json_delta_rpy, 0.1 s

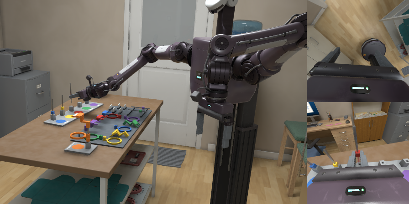R 475 -794 108, 58 -75 -32, -79 -61 -1, 13. L 424 374 272, 0 0 -100, 0 -100 0, 110. Base. Camera 1118 1087 661, -53 -80 -28, -84 53 5

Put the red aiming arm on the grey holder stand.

{"right": {"position": {"x": -0.3, "y": 0.6, "z": -0.4}, "rotation": {"roll": -0.4, "pitch": -0.4, "yaw": -0.1}, "grip": 0.00}}
